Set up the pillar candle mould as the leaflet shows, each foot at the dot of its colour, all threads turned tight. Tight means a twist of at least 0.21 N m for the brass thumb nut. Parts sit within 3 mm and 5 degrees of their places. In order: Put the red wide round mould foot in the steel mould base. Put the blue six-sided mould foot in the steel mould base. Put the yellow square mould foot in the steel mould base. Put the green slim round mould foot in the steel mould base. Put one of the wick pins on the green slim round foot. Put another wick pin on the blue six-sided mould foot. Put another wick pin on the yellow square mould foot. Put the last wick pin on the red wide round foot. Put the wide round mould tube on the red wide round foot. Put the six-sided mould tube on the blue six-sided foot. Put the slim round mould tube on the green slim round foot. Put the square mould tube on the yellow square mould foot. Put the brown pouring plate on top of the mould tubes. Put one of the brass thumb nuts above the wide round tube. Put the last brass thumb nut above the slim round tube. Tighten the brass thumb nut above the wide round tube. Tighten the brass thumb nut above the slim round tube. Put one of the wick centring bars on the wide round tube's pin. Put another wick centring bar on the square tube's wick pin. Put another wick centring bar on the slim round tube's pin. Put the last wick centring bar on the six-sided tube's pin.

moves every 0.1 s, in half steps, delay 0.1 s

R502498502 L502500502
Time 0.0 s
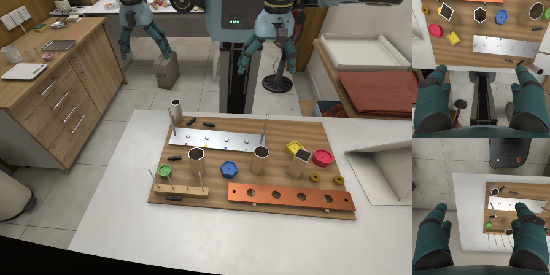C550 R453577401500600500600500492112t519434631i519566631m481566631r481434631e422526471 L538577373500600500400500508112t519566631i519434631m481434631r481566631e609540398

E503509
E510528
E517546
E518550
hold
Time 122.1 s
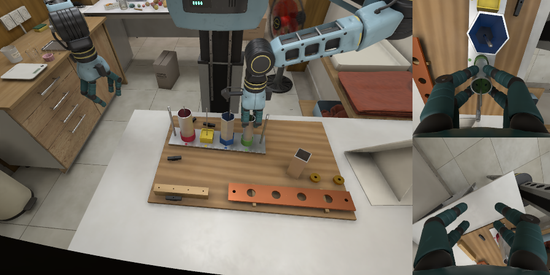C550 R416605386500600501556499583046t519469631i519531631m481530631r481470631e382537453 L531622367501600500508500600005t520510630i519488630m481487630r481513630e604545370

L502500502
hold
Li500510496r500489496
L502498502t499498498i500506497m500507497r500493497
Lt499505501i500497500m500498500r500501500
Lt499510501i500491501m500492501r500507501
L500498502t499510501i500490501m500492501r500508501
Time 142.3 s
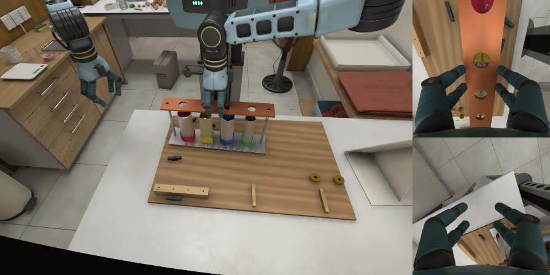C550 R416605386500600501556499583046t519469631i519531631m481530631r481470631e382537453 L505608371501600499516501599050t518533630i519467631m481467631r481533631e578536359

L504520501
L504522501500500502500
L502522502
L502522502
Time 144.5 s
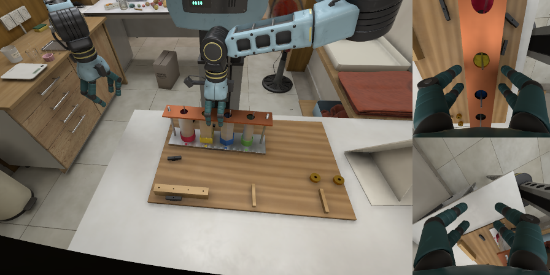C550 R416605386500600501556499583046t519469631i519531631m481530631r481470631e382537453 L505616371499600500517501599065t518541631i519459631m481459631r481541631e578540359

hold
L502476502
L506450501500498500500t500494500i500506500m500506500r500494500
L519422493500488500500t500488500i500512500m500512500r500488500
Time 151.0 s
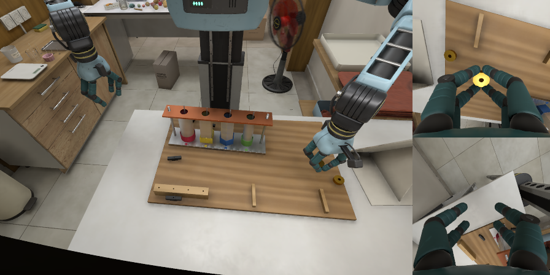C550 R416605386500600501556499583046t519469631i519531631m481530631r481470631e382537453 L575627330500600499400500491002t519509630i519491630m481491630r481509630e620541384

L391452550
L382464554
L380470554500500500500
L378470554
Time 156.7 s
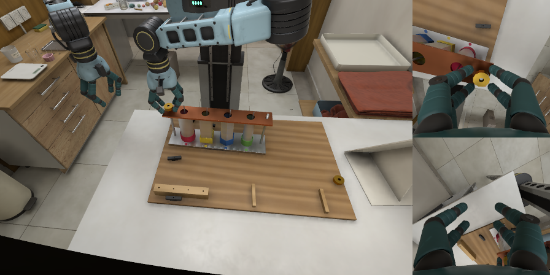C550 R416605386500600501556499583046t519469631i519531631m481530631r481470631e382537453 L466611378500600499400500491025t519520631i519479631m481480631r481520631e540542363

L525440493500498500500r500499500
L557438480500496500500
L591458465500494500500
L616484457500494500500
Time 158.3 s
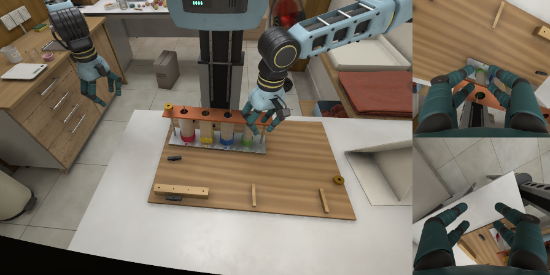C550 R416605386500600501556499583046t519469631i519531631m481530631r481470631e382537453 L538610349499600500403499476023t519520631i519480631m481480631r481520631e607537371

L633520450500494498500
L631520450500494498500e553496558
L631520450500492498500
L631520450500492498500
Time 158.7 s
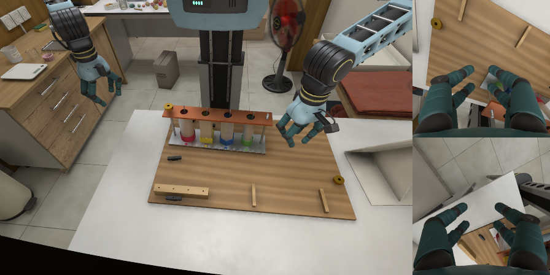C550 R416605386500600501556499583046t519469631i519531631m481530631r481470631e382537453 L561613340499600500404499473023t519520631i519480631m481480631r481520631e620538382

L629522450500492500500
L628528453500492500500
L618544456
L603564461498494498500
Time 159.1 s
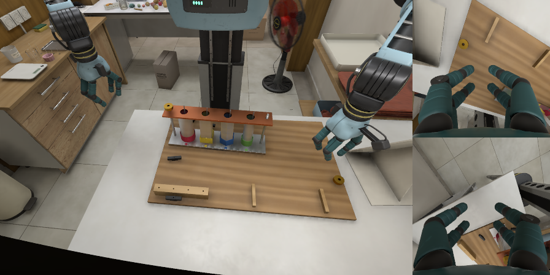C550 R416605386500600501556500583046t519469631i519531631m481530631r481470631e382537453 L583618331499600501405499468023t519520631i519480631m481480631r481520631e625538390

L580584469
L553596480
L530594488498498498500
L513580496
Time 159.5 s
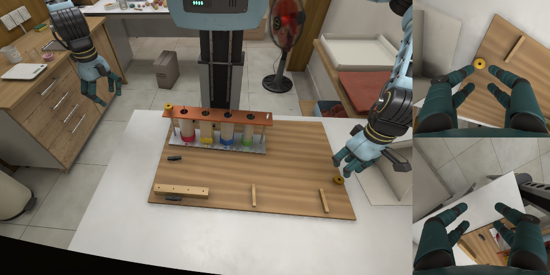C550 R416605386500600501556500583046t519469631i519531631m481530631r481470631e382537453 L596632326499600501406500466023t519520631i519480631m481480631r481520631e624541389

L504556499
hold
L496510503
hold
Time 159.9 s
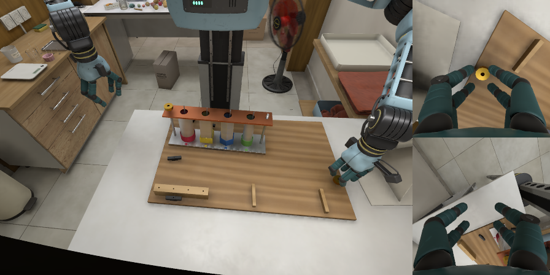C550 R416605386500600501556500583046t519469631i519531631m481530631r481470631e382537453 L597641325500600500406500465023t519520631i519480631m481480631r481520631e621545386

hold
hold
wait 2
L498500502e497494494
hold
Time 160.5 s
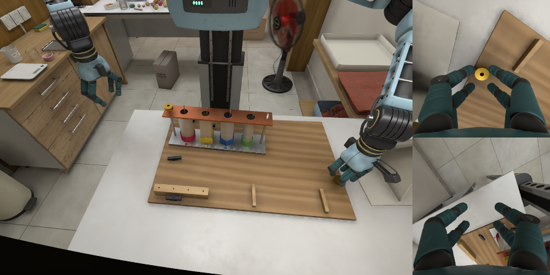C550 R416605386500600501556499583046t519469631i519531631m481530631r481470631e382537453 L597642325500600500406500465023t519520631i519480631m481480631r481520631e621545386

L498498502
L498498502
hold
hold
L500512502
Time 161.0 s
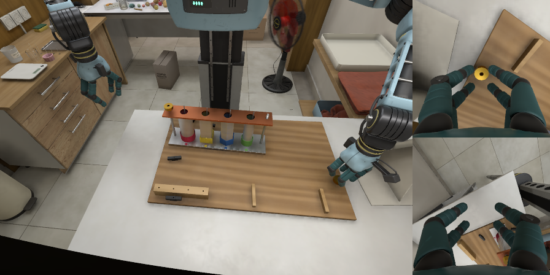C550 R416605386500600501556500583046t519469631i519531631m481530631r481470631e382537453 L597642325500600500406500465023t519520631i519480631m481480631r481520631e621545385

L500522500502500500500t500495500i500506500m500506500r500495500
L500530500
L498526500t500497500i500503500m500502500r500498500
L500518502t500496499i500506498m500507498r500494498
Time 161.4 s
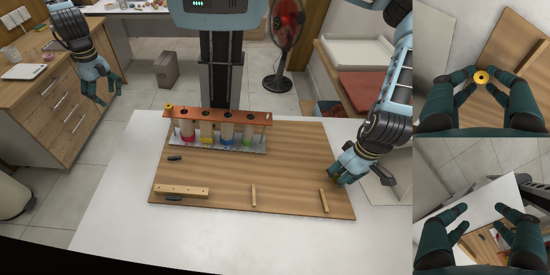C550 R416605386500600501556500583046t519469631i519531631m481530631r481470631e382537453 L597645325500600501406500465015t519516631i519485631m481485632r481516631e620546384

Lt500499500i500501500m500501500r500498500
hold
Lt500496500i500503500r500497500
Lt500498499i500503499m500503499r500498499
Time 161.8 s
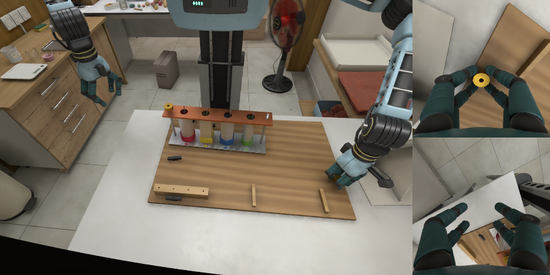C550 R416605386500600501556500583046t519469631i519531631m481530631r481470631e382537453 L597647325500600501406500465012t519514631i519486631m481486631r481514631e619547383

Lt500495498i500508497m500509497r500493497
Lr500494498
Li500504499m500506498r500496499
L501490504t500499500
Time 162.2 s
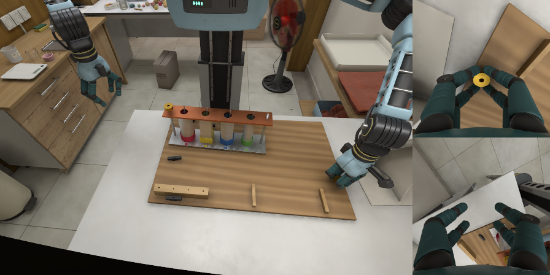C550 R416605386500600501556499583046t519469631i519531631m481530631r481470631e382537453 L597647325500600501406500465003t519510630i519491630m481491630r481511630e619547383

L500480502
L500474502i500503499r500496499
L498474502
L500482502t500498499m500504498
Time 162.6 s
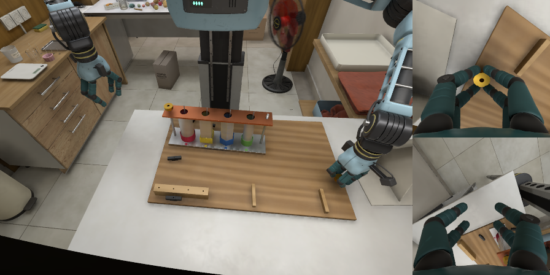C550 R416605386500600501556500583046t519469631i519531631m481530631r481470631e382537453 L597644325500600500406500465003t519511630i519491630m481491630r481511630e620546384

Lt500497499i500504498m500505498r500495498
hold
hold
L491478508500490500500r500495498
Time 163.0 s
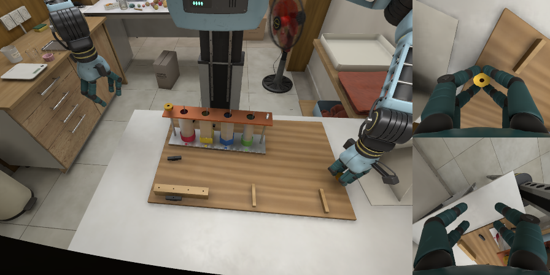C550 R416605386500600501556499583046t519469631i519531631m481530631r481470631e382537453 L597643325500600501406500465002t519510630i519491630m481491630r481511630e620545385

L480458516500476500500
L464448527500454500500
L454452537500438500500
L447458542500428500500
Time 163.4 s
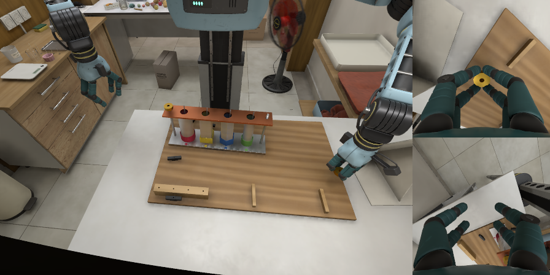C550 R416605386500600501556499583046t519469631i519531631m481530631r481470631e382537453 L593637328500600500413500450002t519510630i519492629m481492630r481511630e622543387

L443460543500424500500
L443460543500422500500
L443460543502422500500
L443460545502422500500
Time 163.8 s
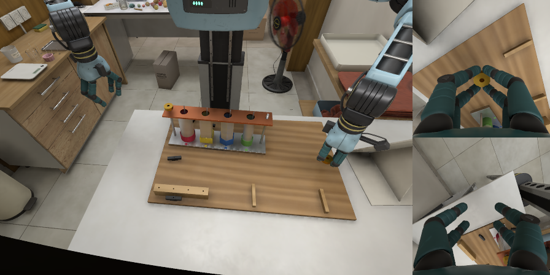C550 R416605386500600501556499583046t519469631i519531631m481530631r481470631e382537453 L583630335500600499444499417002t519509630i519492629m481492630r481511630e625541390

L443460545500422500500e502488502
L443460545500422500500
L443460545500422500500
L443460543500422502500
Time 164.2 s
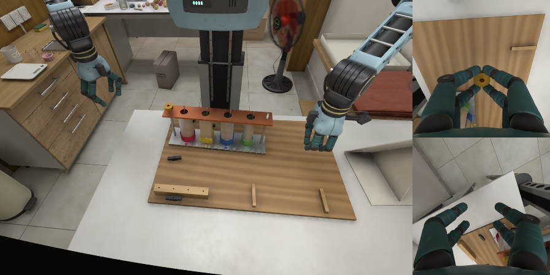C550 R416605386500600501556499583046t519469631i519531631m481530631r481470631e382537453 L573623343501600499487499401002t519509630i519492629m481492630r481511630e626540391

L443460543500422502500
L443460543500422502500
L443460545502422500500
L443460545502422500500
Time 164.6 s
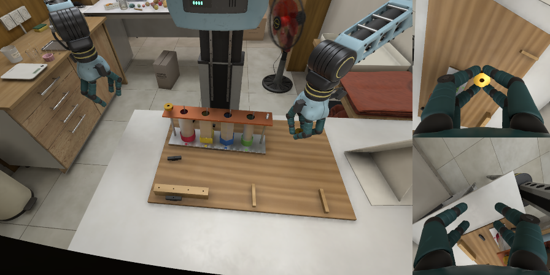C550 R416605386500600501556499583046t519469631i519531631m481530631r481470631e382537453 L564616350500600499534499406002t519509630i519492629m481492630r481511630e625539390

L443460543500424500500
L443460543500424502500e481492473
L443460543500422502500e478488469
L445460544500422500500e474490466
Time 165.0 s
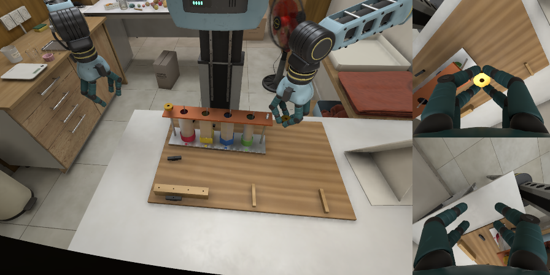C550 R416605386500600501556499583046t519469631i519531631m481530631r481470631e382537453 L553609357501600499572499431002t519509630i519492629m481492630r481511630e623538387

L447466542500426500500e473488464
L459486534500442500500e477498472
L473508521500462502500e480504479
L488514512500480502500
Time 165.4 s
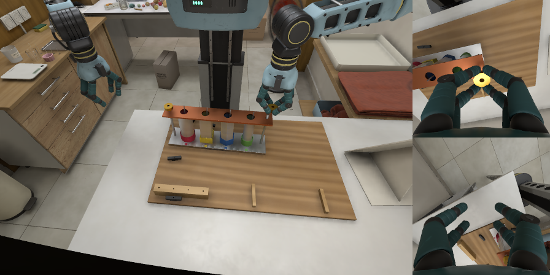C550 R416605386500600501556499583046t519469631i519531631m481530631r481470631e382537453 L545604363501600499594498465002t519509630i519492629m481492630r481511630e618537381

L497510505
hold
hold
hold
L501506504500502498500
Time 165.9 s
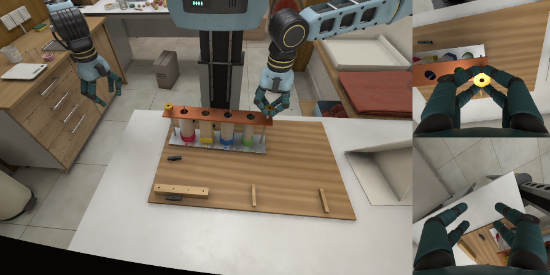C550 R416605386500600501556500583046t519469631i519531631m481530631r481470631e382537453 L544606364501600499595499470002t519509630i519492629m481492630r481511630e617538380

L499512504499502496500
L499518504
L500520502
L502520502
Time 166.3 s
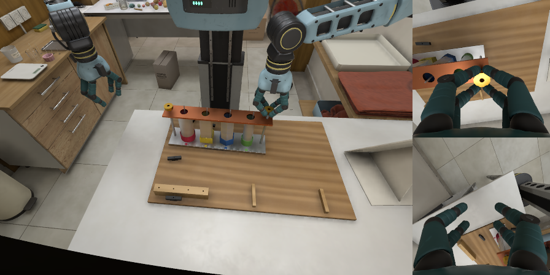C550 R416605386500600501556500583046t519469631i519531631m481530631r481470631e382537453 L544608365502600499595498469002t519509630i519492629m481492630r481511630e616538379

L503520504
hold
L500506502
hold
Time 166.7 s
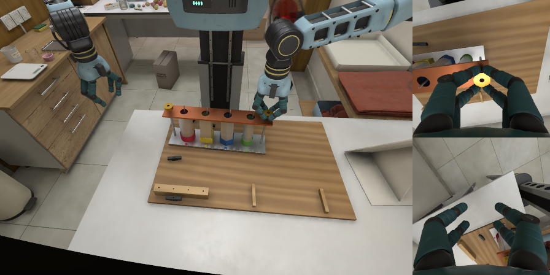C550 R416605386500600501556499583046t519469631i519531631m481530631r481470631e382537453 L544611364503600499595497469002t519509630i519492629m481492630r481511630e616540378

hold
R510484500500494500500t500501500
R526472497500484500500t500506500i500494500m500494500r500506500
R555474492500464500500t500501500i500498500m500498500r500502500
R585486489500446500500t500504499i500493499m500492499r500508499
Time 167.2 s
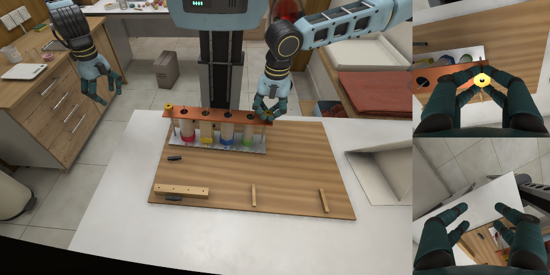C550 R418603386500600501553499585043t519471631i519530631m481530631r481470631e382537452 L544612364502600499595497469001t519509630i519492629m481492630r481511630e616540378

R605496485500434500500t500505500i500495500m500495500r500505500e503516412
R611500484500428498500t500505500e511514401
R611500484500428498500t500504501i500496501m500496501r500504501
R611500486500428498500t500504500i500496500m500496500r500504500
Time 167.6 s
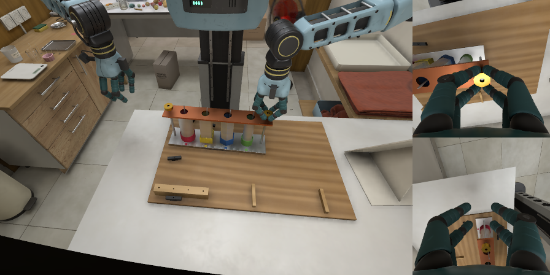C550 R433602383499600501521499598032t519476631i519524631m481523631r481477631e383540439 L544612364502600499595497469001t519509630i519492629m481492630r481511630e616539378

R613500486500428498500i500496499m500496499r500504499
R611500486500428498500i500498500m500498500r500502500
R607502485500430498500t500503499i500495499m500495499r500505499
R597504487500436498500t499500500i500501500m500501500r500499500e554508407
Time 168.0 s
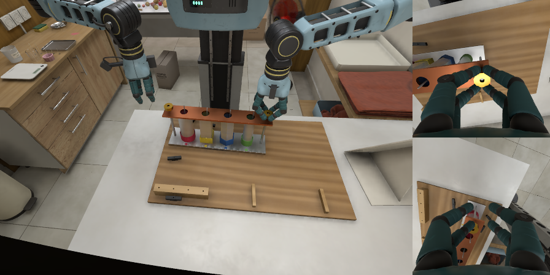C550 R453602380499600501477499597024t519480631i519520631m481520631r481480631e388543420 L544612364502600499595497469001t519509630i519492629m481492630r481511630e616539378

R568514492498454498500i500500501m500501500r500499500
R538524497498474498500t500499501i500501501m500502501
R514522501
hold
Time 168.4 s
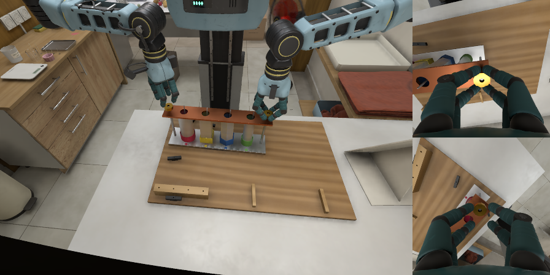C550 R466604378499600500449499586024t518480631i519520631m481519631r481481631e396545407 L544612364502600499595498469001t519509630i519492629m481492630r481510630e616540378

R500504502
hold
hold
hold
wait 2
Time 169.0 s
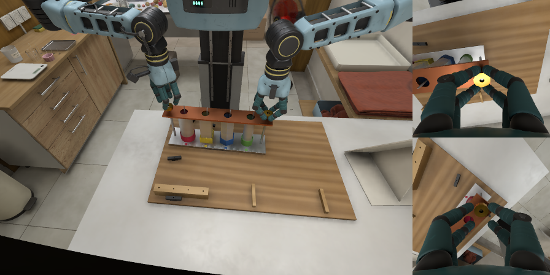C550 R467606378500600500448500585024t519480631i519519631m481520631r481480631e396546407 L544612364502600499595498469001t519509630i519492629m481492630r481510630e616540378

R499500504
hold
hold
R498498502
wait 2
L500500502500494500500t499499499i500503499m500503498r500496498
R500502502 L500500502500488500500t499502500i500499500m500499500r500500499
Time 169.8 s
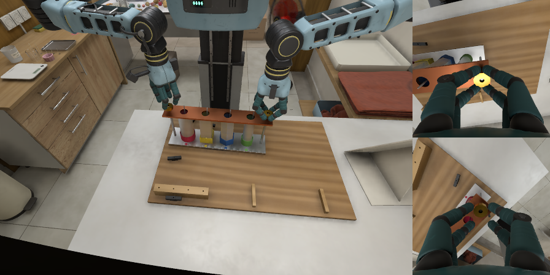C550 R466606378500600500448500586024t519480631i519519631m481520631r481480631e396545407 L544612364502600499595498469001t519509630i519492629m481492630r481510630e616540378

R500512502 L500498502500484502500t499506501i500494501m500494501r500504500
R500522502t500506500i500494500m500494500r500505501 L502498502501484506500t500502501i500497501m500497501r500503501
R500528500500498500500r500509501 L502498502501484506500t500498500i500503500m500503500r500497500
R500528500t500506500i500494500m500494500r500504501 L502500502501488504500t500494499i500508498m500508498r500492498
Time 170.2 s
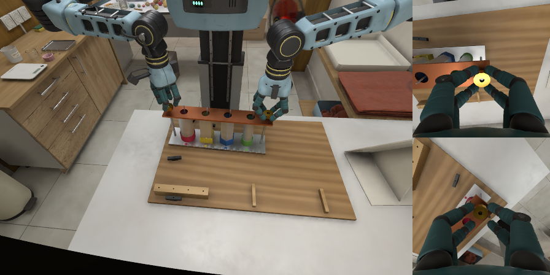C550 R466608378500600500448500585019t519483631i519517631m481518631r481482631e396546407 L544611364501600500598499478009t519513630i519488630m481488630r481513630e616540379

R500520500500504500500t500506500i500494500m500494500r500506500 L500500502500496500500t500496499i500506498m500506498r500494498
R498510502500518500500t500503499i500496499m500496499r500504499 L500500502500514500500i500504499r500496499
R498502502500554500500t500506498i500491497m500491497r500510497 L500498502500556500500
R500500502500594500500t500503499i500497499m500497499r500504499 L500498502500600500500m500504499r500496499
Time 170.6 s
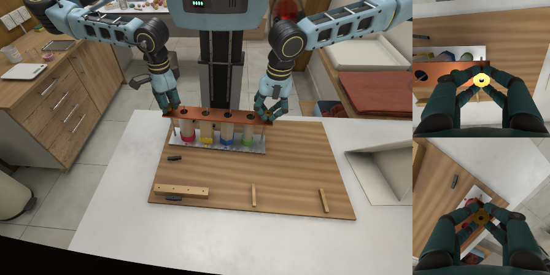C550 R466612378500600500453500588007t519489631i519511631m481512631r481488631e397548407 L544612364500600500597500477003t519510630i519491630m481491630r481510630e617540380

R500500502500620500500t500505498i500493497m500493497r500507497 L500500502500632500500e495490495
R500498502500632500500t500505498m500493497r500507497 L500500502500644500500t500498499i500505498m500505498r500495498
R498498502500634500500 L500500502500646500500i500506498m500506498r500494498
R500498502500634500500 L500500502500646500500t500497499
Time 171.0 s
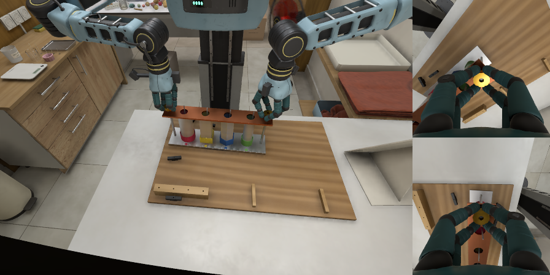C550 R466612378500600501520499598002t519491630i519509630m481510630r481491631e397550408 L544612364500600501555501416003t519510630i519491630m481492630r481510630e617539380

R500498502500632500500e502508502 L500500502498646500500e498492498
R500498502500632500500i500494498 L500498502498646500500
R500498502500634500500 L500498502500646500500
R500500502500634500500 L500500502500646500500
